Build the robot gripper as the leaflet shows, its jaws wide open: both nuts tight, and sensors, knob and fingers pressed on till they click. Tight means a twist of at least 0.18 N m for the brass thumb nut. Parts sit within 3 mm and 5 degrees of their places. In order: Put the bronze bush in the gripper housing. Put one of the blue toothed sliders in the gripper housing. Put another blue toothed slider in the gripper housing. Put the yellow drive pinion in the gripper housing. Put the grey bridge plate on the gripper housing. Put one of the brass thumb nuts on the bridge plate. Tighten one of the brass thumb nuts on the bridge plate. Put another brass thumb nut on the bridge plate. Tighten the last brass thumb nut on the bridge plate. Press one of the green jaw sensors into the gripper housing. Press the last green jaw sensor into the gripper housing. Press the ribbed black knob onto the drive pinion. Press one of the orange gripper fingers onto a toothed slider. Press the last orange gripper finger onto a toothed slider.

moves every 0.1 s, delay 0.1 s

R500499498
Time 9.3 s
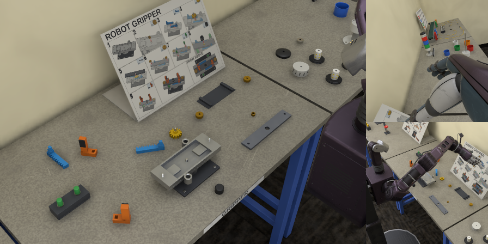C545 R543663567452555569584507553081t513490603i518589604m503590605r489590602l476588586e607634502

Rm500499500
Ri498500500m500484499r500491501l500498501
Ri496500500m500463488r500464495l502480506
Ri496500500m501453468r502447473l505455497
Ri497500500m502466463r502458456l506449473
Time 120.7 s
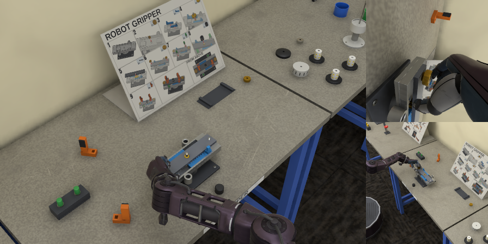C545 R493748453549558565420500560020t513518605i512563605m505536563r492533555l482533550e545709375

R480499496i500501500
R488498486
R488498483i500502500
R484499484t503507499
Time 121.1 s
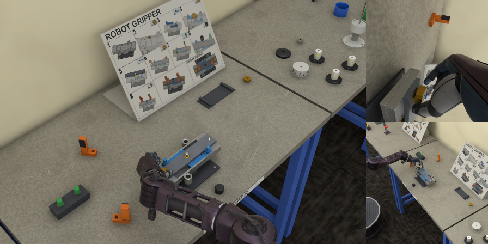C545 R486748455549558565420500560024t511512605i513560605m505536563r492533555l482533550e537709374

R484499486t503509499
R498498492t504512499
R518498500t502511499e520496503
R522499503500497500500t501505499
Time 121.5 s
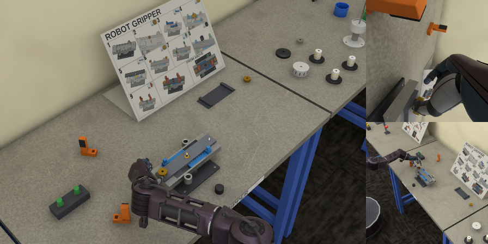C545 R482747450549557566420500560018t515518604i513561605m505536563r492533555l482533550e538709374

R514499502500494500500t498502500
R504500500500490500500t497501500
R501499498500486500500t498499500
R501499498500483500500t498499500
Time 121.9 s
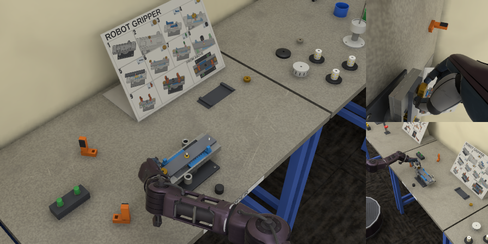C545 R487747451544558569416500554015t514521604i513561605m505536563r492533555l482533550e544709375

R503499498501482500500t498498500
R502499498500481500500t499498500
R502500498500481500500t500498500
R502499499500481500500i500501500
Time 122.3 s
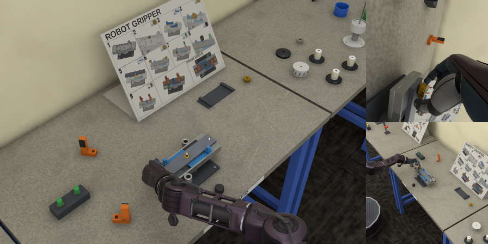C545 R488747450524557578404500530018t512519604i513561605m505536563r492533555l482533550e555707374

R502500499500481500500t501499500
R502499499500482500500
R502499498500483500500
R501499498500487500500
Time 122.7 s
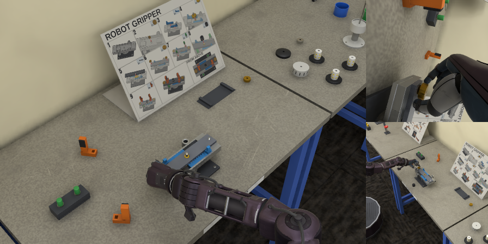C545 R488748450504557582400500505019t513517604i513562605m505536563r492533555l482533550e559702375

R501499499500491500500
R500499499
hold
hold
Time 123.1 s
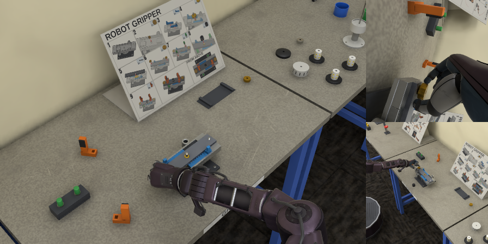C545 R488747451496557582400500494019t513517604i513562605m505536563r492533555l482533550e559698375

hold
hold
hold
R499500498
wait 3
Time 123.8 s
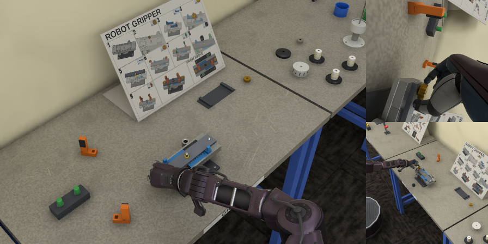C545 R488748450496557582400500494019t513517604i513562605m505536563r492533555l482533550e559698375

Rt500504500i500496500
R500499499500499501500
hold
Rt500498500i500496500
hold
Rt500499500i500501500
Rt501515497i502487496m500500499r500500499
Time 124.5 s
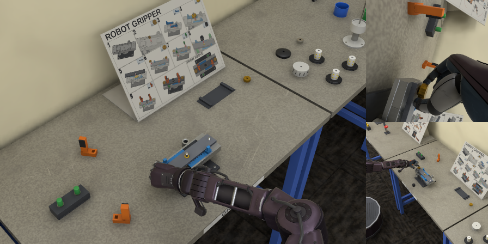C545 R488748450494557582400500494016t513518604i513557605m505536563r492533555l482533550e559697375

R498499498499504500500t503529490i504474489m500500497r500500498l500500498
R497499498499511500500t504536483i506466482r500500497l501500498
R497498498500517499500m500500497
R497498499501520499500t505537482m500500497r500500498l501501498
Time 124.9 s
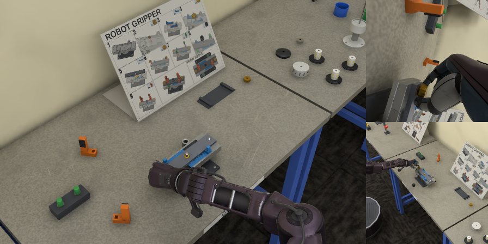C545 R487748450502558581400500502011t512522604i513554604m506536560r492533553l482533548e559700375

R497498501501521500500t504534484i505470484r500500498
R497498501501521500500m500500497r500500498l500500498
R498498501501518500500t505536482i505469483r500500498l500500498
R499498500501511500500m500500497r500500498
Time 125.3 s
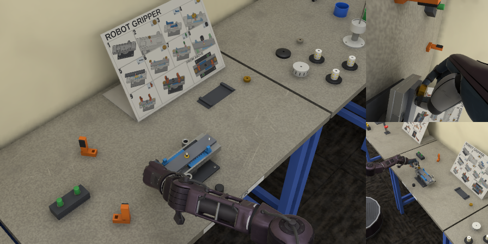C545 R487747450526558577405500531010t512522604i514554604m506537556r492533550l482534545e553709374

Rr500501498l500500498
hold
Rm500501499r500501499l500501499
hold
R500498501500507500500
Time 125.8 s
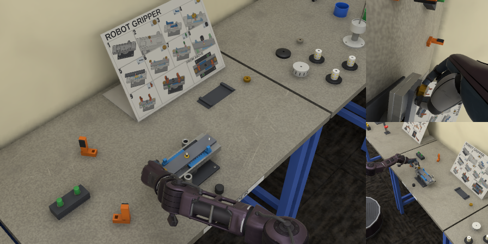C545 R487747450528558577406499535010t513522604i514554604m506537554r492534548l482534543e552710374

R500498502500514500500t506536482m500501499r500501499l500501499
R499498502500518499500
R500498502501519499500
R500499502501514499500
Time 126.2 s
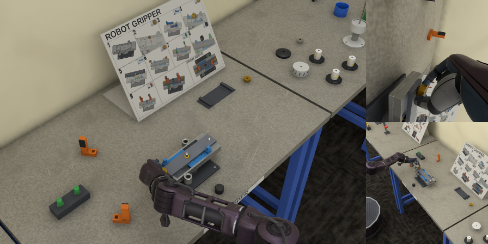C545 R487747450539558572412500548011t513522604i515554604m506538553r492535547l482535543e547711374

hold
R502498501
hold
hold
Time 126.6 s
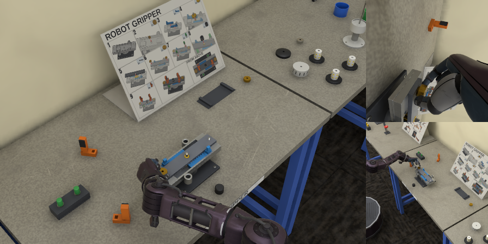C545 R487747450547558567418500558011t513522604i515553604m506538553r492535547l482535542e542712374

R502498502500508500500
R502498503500515500500
R502498503500514499500
hold
Rt506537481i504470485r499501500
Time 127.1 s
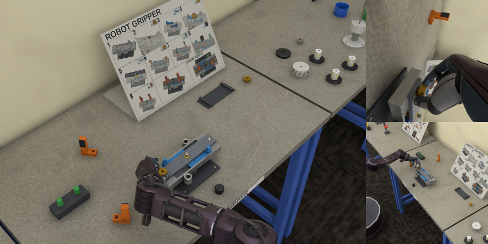C545 R486747451555558560426500568011t513522604i515553604m506538552r492535547l482535542e536712373

hold
hold
R503499500t503521493i501484494
R502500499t500499500i500499500r501500500
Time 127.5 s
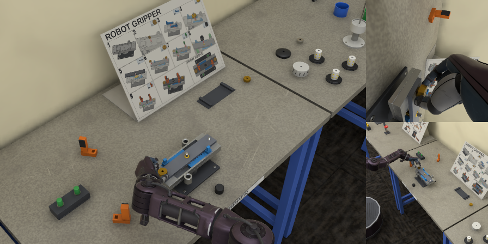C545 R486747451556558560427500568012t513522604i514554604m506538552r491536547l482535542e536712373

R502500499501500500500t500498500i501502500
R502499499500499500500t500496500i501503500
R502499499500497500500t500496500i500503500
R501499499500494499500
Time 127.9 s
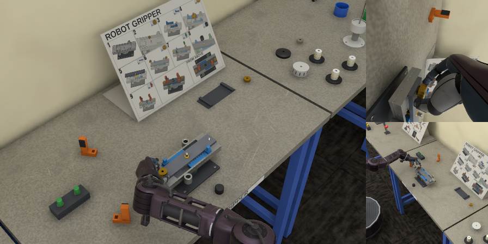C545 R487747451555558560426500567018t512518604i515558604m506538552r492536547l482535542e537712373

R501500498500489499500e518497502
R501500497500486500500
R502499497500483500500
R502499497500482500500
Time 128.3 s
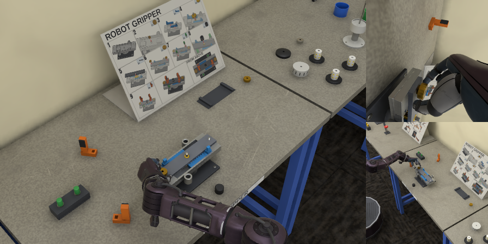C545 R487747451546557568417500556020t512516604i514559605m506538552r492536547l482535542e542711374

R502499498500481500500
R502499498500481501500
R502500499500481500500r500499500
R501499499500481500500t500499500m500499504r499499501l500499501
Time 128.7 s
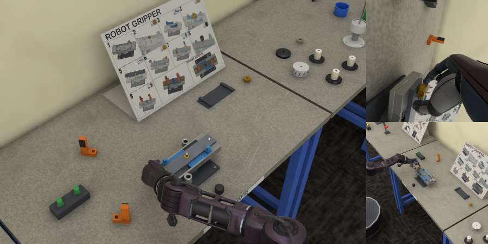C545 R487747450527557577406500534020t512516604i514559604m506538552r492536547l482535542e552710374

R501500499500481500500i499500500m500499505r499500503l501497502
R502499498500482500500t501500500i499501501m500500505r500499504l500499503
R502499498500483500500i499502501m500500505r500499502l500499503
R502499498500484500500t500501500m500499504r500498503l500500505
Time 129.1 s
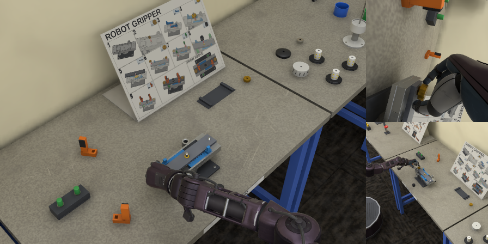C545 R487748450506557582400500507021t513516604i513560605m506537559r492535551l482534545e559705374

R501499499499488501500i499501500m500499503r500499503
R501499499499492501500m500500502r500499503
R500499499500496500500t500501500
Ri500501500r500500502
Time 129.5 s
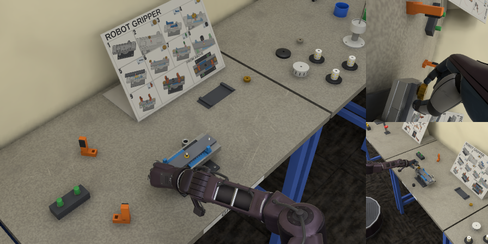C545 R488747450495558582400499494020t513516604i513561605m506537562r492533554l482533549e560700375

hold
Rr500501501
hold
Rt500505500i500495500l500499501
hold
R500499498i500495500
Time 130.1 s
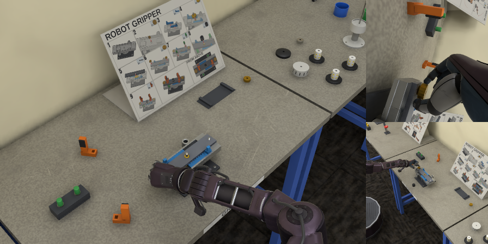C545 R488747450495557582400500494016t513519604i513560605m506537562r492534555l482533550e560699375

Rt500499500i500495500
Rt500501500i500498500
Rt501516496i502485495m500500499r500500499l501501499
R500499499t503530489i505472487m500500497r500500497l501500498
Rt505538482i507465480l501500498
Rm500500497l501500498
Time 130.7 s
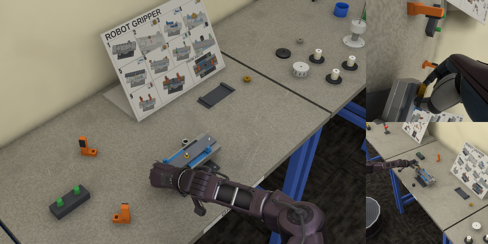C545 R488747450495557582400500494012t513522604i513555605m506537561r492534554l482533549e560699375

Rt505537482i507465481m500500497r500500498l501500498
Rt505537481r500500498l500500498
R500498499m500500497r500500498l500500498
hold
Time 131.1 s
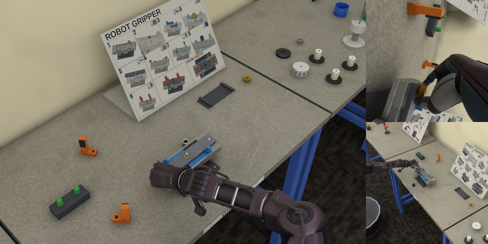C545 R488747450495557582400500494011t513523604i513555605m506537557r492534552l483533547e560699375

Rt503535482i507464479m500500498r500500498l500500498
Rt503532485i507466482m500500498r500500498
Rt503535482i507464479m500500498r500501498l500501498
Rm500501498
R499499500500501500500
R498499500500507500500r499501499l500501499
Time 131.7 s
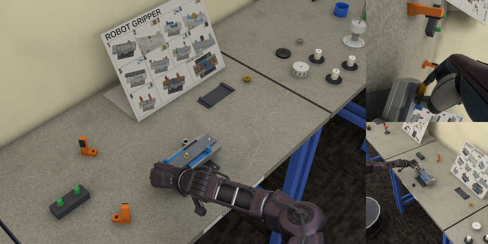C545 R488747450495558582400500494010t514524604i513555605m506537553r492534548l482534544e560699375

R497499500500514500500
R497499501500519500500
R498498501501521500500
R498498501501521500500i507466481r500501499
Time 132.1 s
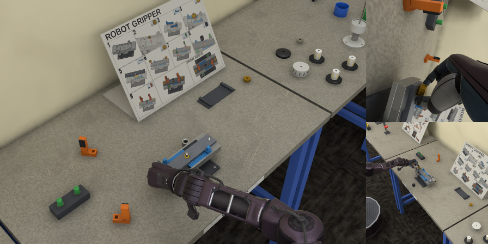C545 R487747450510558581401500512011t512523604i513554605m506538552r491535547l482535543e558708374

R499499502501520500500
R500498502501513500500t506537481i506467482
R501498502
hold
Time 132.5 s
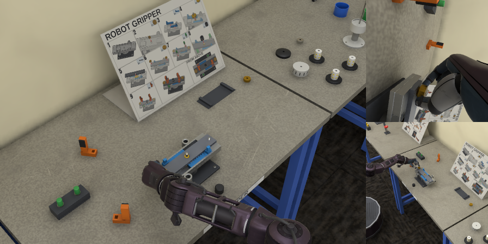C545 R487747450526558577405499532011t512522604i513554604m506538552r491536547l482535543e553712373

hold
R501498500500506499500
R501498501500510499500
R500498501500512499500
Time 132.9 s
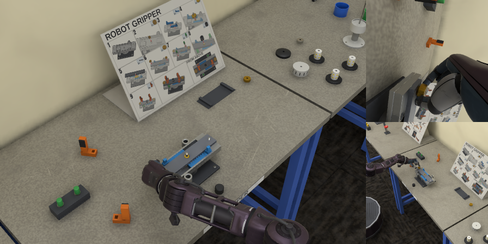C545 R487747450529558576407500536011t512522604i514554604m506538552r491536547l482535543e551712373

R500498501501512500500
hold
hold
R502498499500502499500
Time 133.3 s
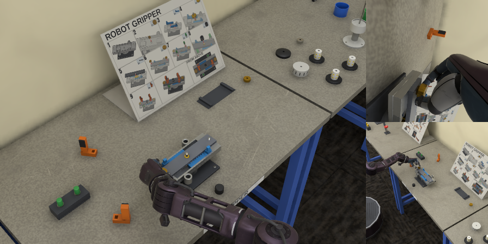C545 R487747451538558572411499546011t511522604i514554604m506538552r491536547l482535543e548713373

hold
Rt508537481
hold
R501498500500505500500
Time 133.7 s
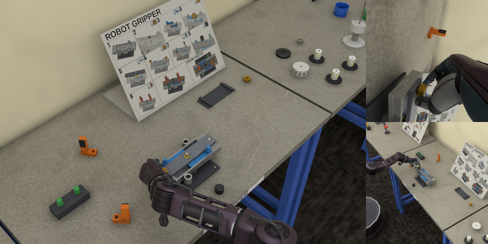C545 R487747451538558572412500547011t512522604i514554604m506538552r491536547l482535543e548713373

R500499501500512500500
R500499500500515499500
hold
hold
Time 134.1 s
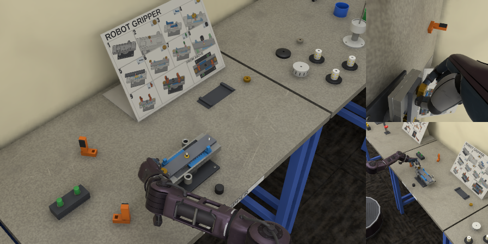C545 R487747451546558567417500556011t512522604i514554604m506538552r491536547l482535543e543713373

hold
R501498500501509500500
R500498500500516500500
R500498500500514499500
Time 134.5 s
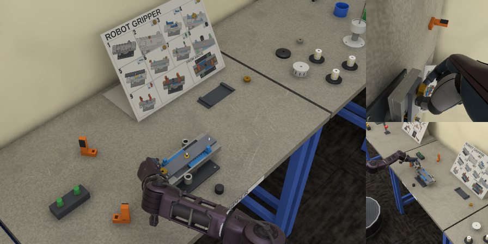C545 R487747451549558565421500561011t512522604i514554604m506538552r491536547l482535543e540713373

Rt509538480i506467483
hold
hold
R501499498t504521493i502482494
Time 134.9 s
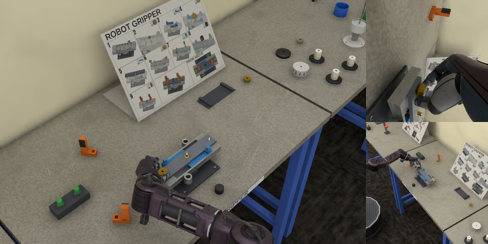C545 R487747451557558559428500569012t512522604i514554604m506538552r491536547l482535543e535713373

Rt499500500i500499500
Rt500498500i501502500
R501499498500500500500t500496500i500503500e501496501
R500499498500497500500t501493500i500505500m500499502r500500501l500500501
R500499498500493500500t500495500i499506500m500500505r500497503l500499504
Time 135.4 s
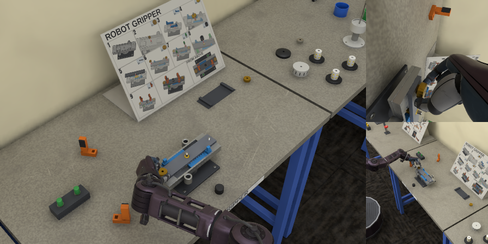C545 R487747451557558559428500570016t512520604i514558605m506538552r491536547l482535543e535713373

R500499497500489500500t500498500i499505500m500500505r500498505
R501500497500486500500t500501500i499500500m500500505r500499503
R501500498500483500500i500498500m499499504r500500502l501498503
R502499498500482500500t501501500m499499504r500501503l501499503
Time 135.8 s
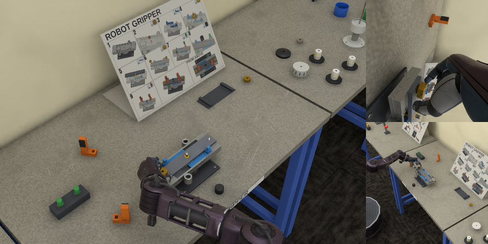C545 R487747451547557567418500558022t512516604i512563605m506537559r491534551l482533547e544712373

R502499497500481500500
R502499497500481500500r500500503
R502500498500480500500t500501500l500500501
R502499499500481500500
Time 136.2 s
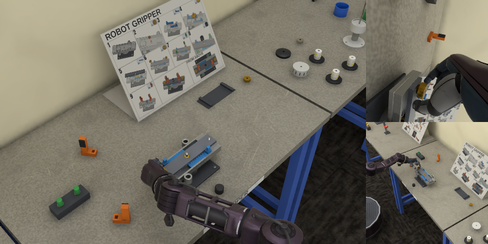C545 R488747450531557576408500538020t513516604i513562605m505536562r492534554l482533549e551712373

R502500499500481500500
R501499499500481501500
R501499498500482501500
R502499498500484500500
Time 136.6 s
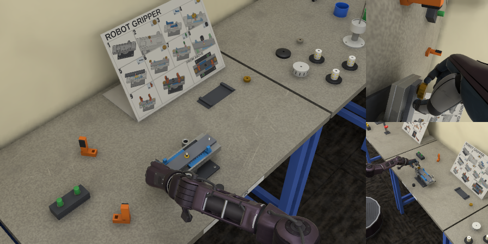C545 R488747451508557582400500510020t513517604i513562605m505536562r492534555l482532550e559707374

R501499498500487500500
R501499499500492500500
R500499499499496500500
R500499499
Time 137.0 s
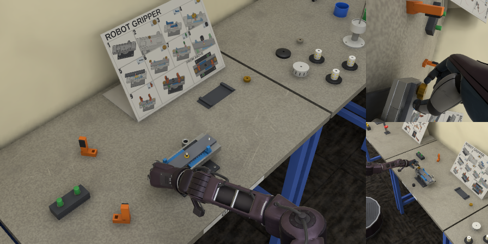C545 R488747450496557582400500495020t513517604i513562605m505536562r492534555l482532550e560702374

hold
hold
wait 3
R499499498
hold
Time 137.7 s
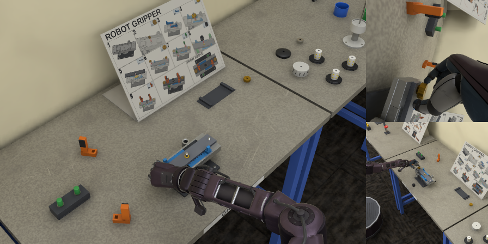C545 R488747450495558581400500494020t513517604i513562605m505536562r492534555l482532550e560700375

hold
hold
R499500499501500500500t500505500i500496500
hold
Rt500505500i500496500
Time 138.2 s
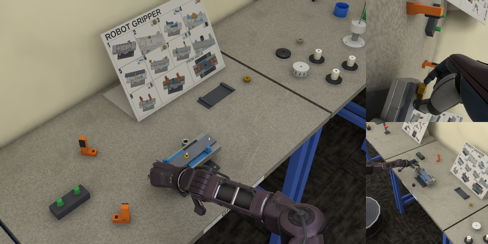C545 R488747451495557582400500494016t513519605i513560605m505536562r492534555l482532550e560700375

R500500498t500499500i500496500
Rt500499500i500496500
Ri500496500
Rt501509498i501493498
R498500498500503500500t502524492i503479492m500500498r500500498l500501498
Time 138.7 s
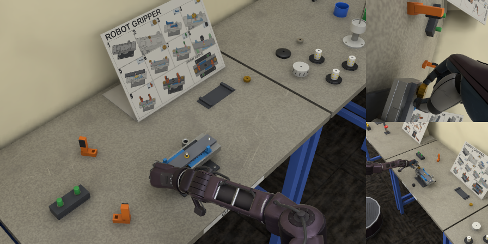C545 R488747450495557582400500494015t513519605i513557606m505536562r492534555l482532550e560701375

R498500498500511500500t504536484i506468483m501500497l501500498
R497499499500517500500t504537482i506466481r500500497l501500498
R497498499500520500500m500500497l501500498
R497498500501521500500t507537482r500500498
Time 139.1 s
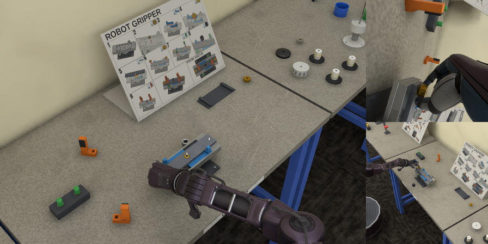C545 R487748450505558582400500506010t511522604i513554604m506537559r492534553l482533548e559707374

R498498499501521500500t507538481m500500497r500500498l500500498
R499498499501517500500i506468483r500500498l500500498
R500498499
Rt509540480i505469484m500500498r500500498l500501498
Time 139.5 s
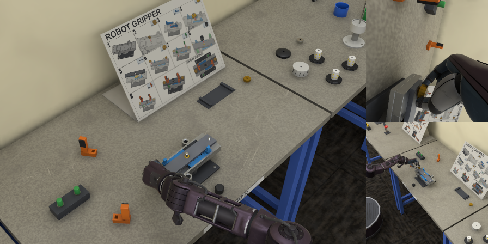C545 R487748450526558578405499532011t510521605i514553604m506537556r492534550l482533545e553713373

hold
R501499502
Rt505529488i504475488r500501499
Rt502511497i501491497r500501500
R501499501t500499500i500501500m500500501r500500501
Rt500497500i501503500
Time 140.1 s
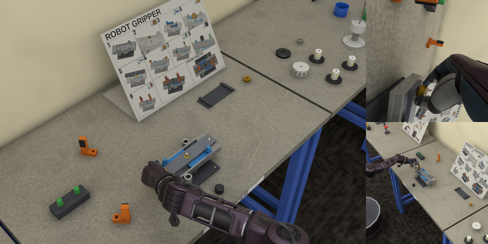C545 R487747450527557577406500533011t512522605i514554604m506537554r492534548l482534544e553713373

R501499501500499500500t500496499i500504500
R501499500500497500500t500493500i499507501m500500503r500500502l500500502
R501499499500494500500t500496500i498508501m500500505r500499503l500499502
R500499498500491500500t501499500i499504500m500500505
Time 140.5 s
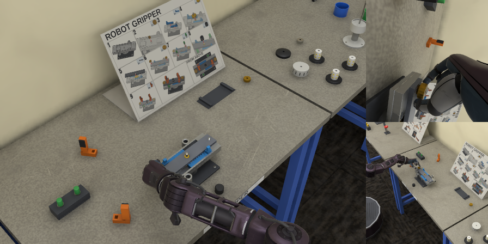C545 R488747451526557578405500532018t512517604i514560605m505536556r492534550l482534544e553713373

R501499498501487500500t500501500i499499500m500500504r500500502l500499504
R501499498500484500500t500501500i500497500r500500502
R502500498500483499500m500500502
R501499499500484500500r500500502
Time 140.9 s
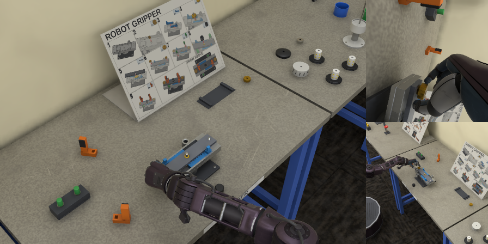C545 R488747450513557581401500516021t512516604i512562605m505536561r492533553l482532548e558711373

R501499499500486500500l501500501
R501499499500489500500
R501499499500493500500
hold
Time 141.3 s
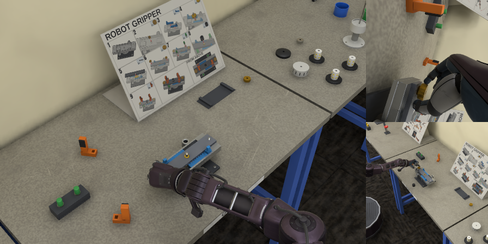C545 R488747450497557582400500496020t512516604i513562605m506536562r492533555l482532550e560703374

R500499498500499500500
hold
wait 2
Rt500505500i500495500
hold
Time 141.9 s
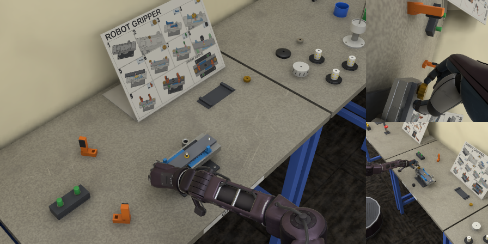C545 R488747450495557582400500494020t512517604i513561605m506536562r492533555l483532550e561703374

Ri500495500
Rt500504500i500495500
Rt500499500i500499500
Rt501514496i502485495m500500499l500501499
Rt503528490i505472488m500500497r500500498l500500498
R498500498499503500500t505537482i507464480
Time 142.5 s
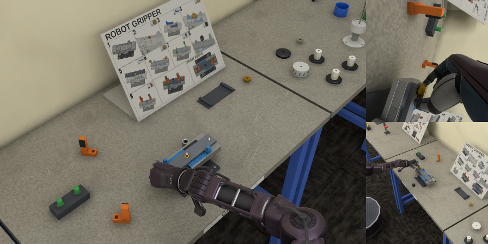C545 R488747450495557582400500494012t513521604i513556605m506536562r492533555l483533550e561703374

R497499498499510500500m500500497r500500497l500500498
R497499499500517500500t505537482m500500497l501500498
R497499499501520500500r500500498
R497499499501521500500t506537481m500500497r500500498l500500498
